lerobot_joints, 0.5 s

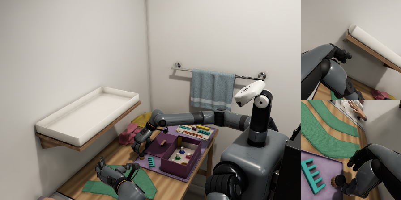R joints 66 36 -58 83 79 -55 -27, 669 9 78, 19 -2 -98, 24 97 3, 43, tips 17 17 124, 26 76 124, 6 77 125, -13 40 67. L joints -28 48 46 124 -83 43 -133, 458 359 311, 58 -77 -28, -81 -57 -10, 96, tips 17 13 122, 29 -106 123, 6 -107 125, -18 -107 121. Torso joints 558. Base. Camera -204 837 974, 62 -65 -43, -74 -67 -4
{"right_j1.pos": 65.6, "right_j2.pos": 36.5, "right_j3.pos": -57.8, "right_j4.pos": 82.7, "right_j5.pos": 79.4, "right_j6.pos": -55.2, "right_j7.pos": -26.8, "right_grip.pos": 44, "right_thumb_x.pos": 16.5, "right_thumb_y.pos": 17.3, "right_thumb_z.pos": 123.7, "right_index_x.pos": 26.2, "right_index_y.pos": 76.1, "right_index_z.pos": 124.4, "right_middle_x.pos": 5.6, "right_middle_y.pos": 76.7, "right_middle_z.pos": 124.9, "right_ring_x.pos": -13.1, "right_ring_y.pos": 40.0, "right_ring_z.pos": 66.8, "left_j1.pos": -28.2, "left_j2.pos": 48.2, "left_j3.pos": 45.9, "left_j4.pos": 123.9, "left_j5.pos": -82.8, "left_j6.pos": 43.0, "left_j7.pos": -133.1, "left_grip.pos": 100, "left_thumb_x.pos": 16.8, "left_thumb_y.pos": 12.6, "left_thumb_z.pos": 122.0, "left_index_x.pos": 29.1, "left_index_y.pos": -106.0, "left_index_z.pos": 123.5, "left_middle_x.pos": 5.6, "left_middle_y.pos": -106.9, "left_middle_z.pos": 124.6, "left_ring_x.pos": -18.0, "left_ring_y.pos": -107.0, "left_ring_z.pos": 121.0, "t1.pos": 558.2, "forward.pos": 0.0, "left.pos": 0.0, "turn_left.pos": 0.0}

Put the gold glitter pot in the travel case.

{"right_j1.pos": 65.8, "right_j2.pos": 35.4, "right_j3.pos": -59.0, "right_j4.pos": 81.4, "right_j5.pos": 77.7, "right_j6.pos": -55.6, "right_j7.pos": -23.9, "right_grip.pos": 45, "right_thumb_x.pos": 16.6, "right_thumb_y.pos": 17.1, "right_thumb_z.pos": 123.7, "right_index_x.pos": 26.2, "right_index_y.pos": 75.4, "right_index_z.pos": 124.4, "right_middle_x.pos": 5.6, "right_middle_y.pos": 76.8, "right_middle_z.pos": 124.9, "right_ring_x.pos": -13.1, "right_ring_y.pos": 40.0, "right_ring_z.pos": 66.9, "left_j1.pos": -28.1, "left_j2.pos": 48.1, "left_j3.pos": 45.9, "left_j4.pos": 123.8, "left_j5.pos": -82.7, "left_j6.pos": 43.0, "left_j7.pos": -133.2, "left_grip.pos": 100, "left_thumb_x.pos": 16.8, "left_thumb_y.pos": 12.6, "left_thumb_z.pos": 122.0, "left_index_x.pos": 29.1, "left_index_y.pos": -105.9, "left_index_z.pos": 123.5, "left_middle_x.pos": 5.6, "left_middle_y.pos": -106.9, "left_middle_z.pos": 124.6, "left_ring_x.pos": -18.0, "left_ring_y.pos": -107.0, "left_ring_z.pos": 121.0, "t1.pos": 558.2, "forward.pos": 0.1, "left.pos": 0.0, "turn_left.pos": 0.0}
